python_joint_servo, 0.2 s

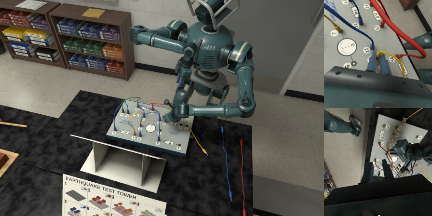R joints 110 12 -87 114 -76 98 -35, 324 -5 1081, 14 -14 -98, 68 73 0, 26. L joints 76 30 -95 93 -73 52 126, 431 -11 885, -16 -59 -79, -97 26 0, 11. Torso joints 407. Base. Camera 1158 446 1883, -57 -38 -73, -58 82 2
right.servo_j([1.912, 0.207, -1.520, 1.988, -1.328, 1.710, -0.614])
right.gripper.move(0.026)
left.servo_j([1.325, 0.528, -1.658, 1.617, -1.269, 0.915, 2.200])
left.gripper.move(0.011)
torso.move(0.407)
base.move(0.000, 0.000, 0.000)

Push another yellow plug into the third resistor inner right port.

left.servo_j([1.321, 0.527, -1.658, 1.611, -1.269, 0.914, 2.194])
left.gripper.move(0.000)
